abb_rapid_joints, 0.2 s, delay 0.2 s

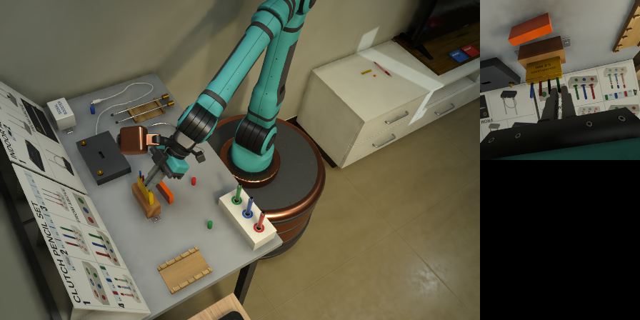R joints -30 -12 122 -27 37 42, 593 233 139, 63 4 -77, -7 100 0, 8. Camera 827 902 1152, -39 -49 -78, -86 49 12
MoveAbsJ [-29.7,-12.5,121.6,-26.9,37.4,42.3], vmax, fine, tool0;
g_MoveTo 7.6;

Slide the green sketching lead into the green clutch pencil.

MoveAbsJ [-29.6,-12.3,121.7,-27.0,37.2,42.4], vmax, fine, tool0;
g_MoveTo 0.0;
